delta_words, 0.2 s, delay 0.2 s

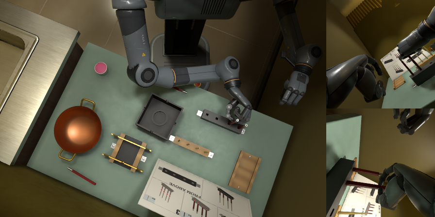R 280 1026 109, -36 27 -89, 84 -33 -43, 0, tips 17 34 107, 25 54 109, 6 44 67, -13 42 59. L 468 1027 187, -32 65 -69, 27 76 59, 4, tips 17 -31 107, 25 -60 109, 6 -44 75, -13 -41 67. Base. Camera 1159, 0 99 16, 100 0 0

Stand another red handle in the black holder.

R left 1 down 2 tipaway 0 open 1t501503499i500497498m500500500r500500500 L right 0 open 1t500500500i500500500m500500500r500500499 B500500500
